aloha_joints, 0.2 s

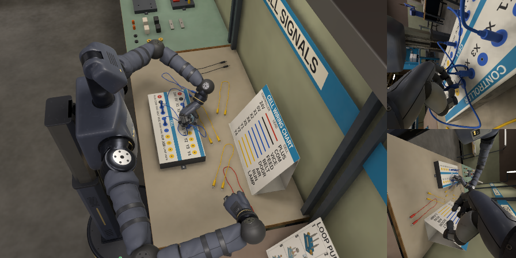R joints 67 83 -57 89 -44 89 57, 458 -401 291, 47 31 -83, -51 86 3, 13, tips 17 27 106, 17 66 108, 6 44 74, -10 40 66, -21 39 60. L joints 67 49 -90 95 -56 83 27, 385 150 70, -2 -57 -82, 100 1 -4, 0, tips 17 -35 106, 19 -56 109, 7 -45 62, -10 -44 56, -22 -42 50. Torso joints 752. Base. Camera 185 -860 1385, 13 60 -79, 98 -21 1
[1.175, 0.856, -1.574, 1.664, -0.972, 1.457, 0.480, 0.00, 0.017, -0.035, 0.106, 0.019, -0.056, 0.109, 0.007, -0.045, 0.062, -0.010, -0.044, 0.056, -0.022, -0.042, 0.050, 1.176, 1.456, -0.992, 1.560, -0.763, 1.557, 0.999, 0.13, 0.017, 0.027, 0.106, 0.017, 0.066, 0.108, 0.006, 0.044, 0.074, -0.010, 0.040, 0.066, -0.021, 0.039, 0.060, 0.752, 0.000, 0.000, 0.000]

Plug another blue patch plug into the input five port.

[1.166, 0.858, -1.568, 1.653, -0.969, 1.454, 0.453, 0.00, 0.018, -0.043, 0.102, 0.020, -0.048, 0.104, 0.007, -0.045, 0.063, -0.010, -0.044, 0.056, -0.021, -0.042, 0.051, 1.176, 1.455, -0.992, 1.560, -0.764, 1.556, 1.000, 0.13, 0.017, 0.027, 0.106, 0.017, 0.066, 0.108, 0.006, 0.044, 0.074, -0.010, 0.040, 0.066, -0.021, 0.039, 0.060, 0.752, 0.000, 0.000, 0.000]
